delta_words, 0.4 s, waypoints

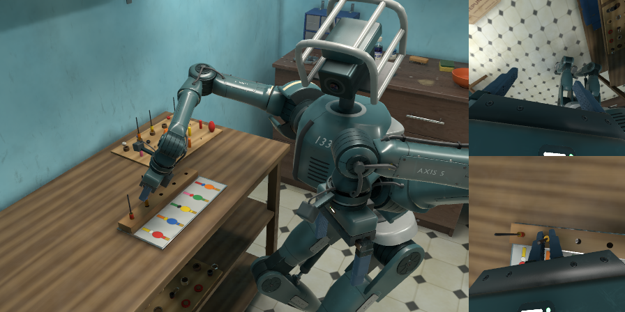R -277 749 990, -48 87 10, 21 1 98, 11. L 175 541 536, 0 100 0, -33 0 94, 110. Base. Camera 822, -1 53 85, 100 2 0

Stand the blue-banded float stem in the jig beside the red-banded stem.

R down 19 close 11 B500500500
